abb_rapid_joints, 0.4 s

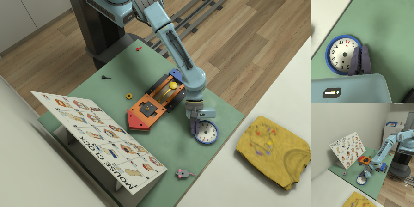R joints 26 75 19 46 -90 36 -109, 826 -336 778, 54 -55 -64, -71 -71 0, 5. Torso joints 446. Base. Camera 917 -676 1610, -30 35 -89, 74 67 1
MoveAbsJ [25.6,75.4,18.8,45.7,-90.0,35.6,-109.3], vmax, fine, tool0;
g_MoveTo 5.1;
Set_torso [445.6];
Set_base [0.0,0.0,0.0];

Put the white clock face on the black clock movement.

MoveAbsJ [25.5,75.3,18.8,45.7,-89.9,35.7,-109.4], vmax, fine, tool0;
g_MoveTo 0.0;
Set_base [0.0,-0.1,0.0];
